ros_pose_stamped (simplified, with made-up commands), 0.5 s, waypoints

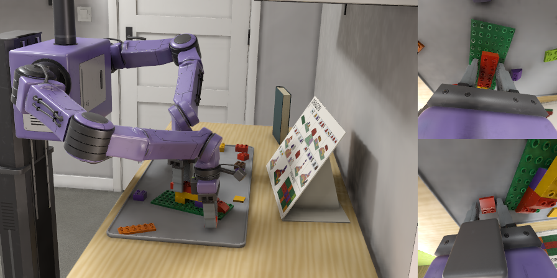R 520 -187 25, 10 0 -99, -5 100 0, 42. L 416 -67 65, 0 0 -100, 29 96 0, 42. Base. Camera 688 -1427 655, -14 94 -31, 99 15 3
right_pose: {position: {x: 0.5199, y: -0.1869, z: 0.0253}, orientation: {x: -0.023, y: 0.998, z: 0.001, w: 0.051}}
right_gripper: {position: 0.0420}
left_pose: {position: {x: 0.4159, y: -0.0668, z: 0.0653}, orientation: {x: 0.144, y: 0.990, z: 0.001, w: 0.001}}
left_gripper: {position: 0.0416}
base: {forward: 0.0000, left: 0.0000, turn_left: 0.000}

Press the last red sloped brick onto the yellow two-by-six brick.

right_pose: {position: {x: 0.5199, y: -0.1867, z: 0.0249}, orientation: {x: -0.023, y: 0.998, z: 0.001, w: 0.052}}
right_gripper: {position: 0.0207}
left_pose: {position: {x: 0.4212, y: -0.0494, z: 0.1046}, orientation: {x: 0.118, y: 0.993, z: 0.001, w: 0.001}}
